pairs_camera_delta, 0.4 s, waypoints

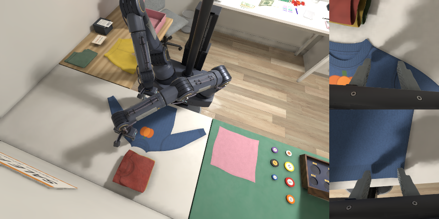R -107 -71 990, -5 48 88, -93 -33 12, 48. L -207 157 858, -6 48 87, -94 -33 12, 48. Base. Camera 864, 6 -48 -87

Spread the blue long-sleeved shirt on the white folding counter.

R: position x=+0 y=+7 z=+12 rotation rx=-0.4 ry=-0.2 rz=+0.1 | L: position x=+0 y=+7 z=+12 | base forward=+0 left=+0 turn_left=+0.0
